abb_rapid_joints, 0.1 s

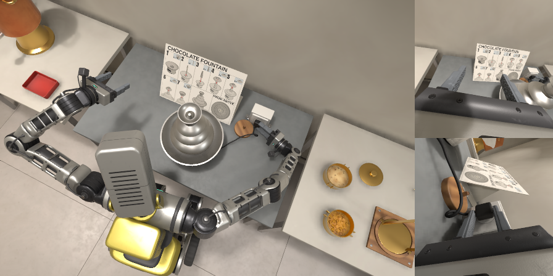R joints 76 48 -123 35 -143 -82 -30, 580 -344 72, 47 89 -1, 4 -2 100, 39. L joints 142 72 -94 120 91 -70 -141, 433 247 421, 85 -24 -47, -27 -96 0, 78. Torso joints 225. Base. Camera 4 -233 1263, 34 10 -93, 30 -95 1
T_ROB_R: MoveAbsJ [75.8,47.6,-123.3,35.3,-142.7,-82.5,-29.6], vmax, fine, tool0;
T_ROB_R: g_MoveTo 39.3;
T_ROB_L: MoveAbsJ [142.5,72.0,-94.1,120.4,91.1,-70.4,-140.6], vmax, fine, tool0;
T_ROB_L: g_MoveTo 78.4;
Set_torso [225.2];
Set_base [0.0,0.0,0.0];

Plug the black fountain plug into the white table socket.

T_ROB_R: MoveAbsJ [74.6,45.4,-122.5,31.9,-141.4,-80.9,-29.0], vmax, fine, tool0;
T_ROB_R: g_MoveTo 30.1;
T_ROB_L: MoveAbsJ [142.1,71.6,-94.3,120.0,90.9,-70.1,-140.7], vmax, fine, tool0;
